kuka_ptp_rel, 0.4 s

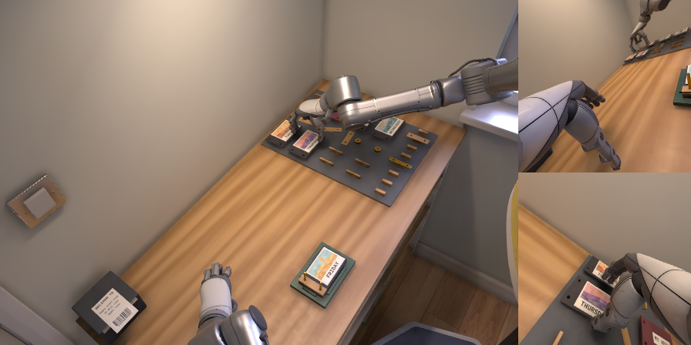R joints 5 49 -25 95 17 -53 54, 579 -495 65, 2 -1 -100, 95 -32 2, 75, tips 11 5 134, 26 97 135, 7 97 135, -11 44 71. L joints 29 38 -51 93 71 -31 -21, 610 85 67, 5 -33 -94, -53 79 -31, 104, tips 9 10 133, 25 -112 135, 6 -113 135, -11 -113 131. Torso joints 905. Base. Camera 342 416 956, 28 -60 -75, -94 -33 -9

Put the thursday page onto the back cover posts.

R: PTP_REL {A1 0.18, A2 -0.43, A3 -1.43, A4 -2.23, A5 -0.67, A6 2.41, A7 0.34}
R: GRIP(75.5)
L: PTP_REL {A1 0.00, A2 -0.03, A3 -0.02, A4 -0.07, A5 0.06, A6 0.03, A7 -0.08}
